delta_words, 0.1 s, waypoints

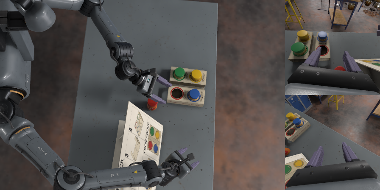R 233 1850 425, 54 71 46, 65 0 -76, 60. L 140 1862 703, 80 54 -27, -32 0 -95, 72. Base. Camera 1965, 2 94 35, 100 -2 0

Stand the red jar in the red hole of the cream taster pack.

R right 0 tipaway 0 L left 56 down 2 near 9 cw 10 B500500500
